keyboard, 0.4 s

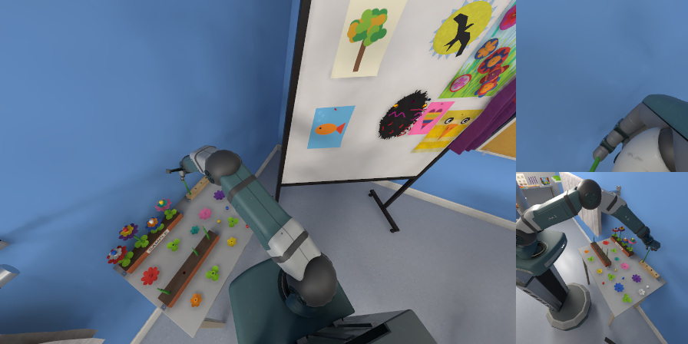R -416 720 615, -36 93 -11, -30 0 95, 11, tips 15 28 124, 15 66 126, 6 44 74. Base. Camera 911, 0 74 67, 100 0 0

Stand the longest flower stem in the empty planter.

> f16 x1
